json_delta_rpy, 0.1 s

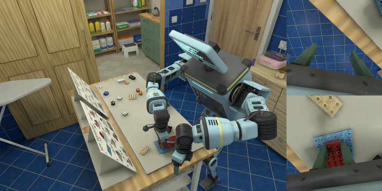R 544 78 879, -1 1 -100, -26 -97 0, 30. L 581 283 945, 1 0 -100, -92 -39 -1, 82. Base. Camera 1001 691 1764, -41 -70 -58, -84 53 -5

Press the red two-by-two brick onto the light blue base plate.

{"right": {"position": {"x": 0.1, "y": 0.1, "z": -3.1}, "grip": 0.19}, "left": {"position": {"x": -0.4, "y": 0.0, "z": 0.2}}}
